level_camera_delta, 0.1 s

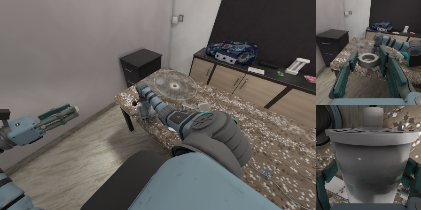R -75 620 484, 8 100 -3, -35 6 93, 111. L -349 318 258, 57 16 80, 82 -10 -56, 45. Camera 701, 0 74 67, 100 0 0

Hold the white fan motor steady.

R500495499500500500490 L500499498500500500491
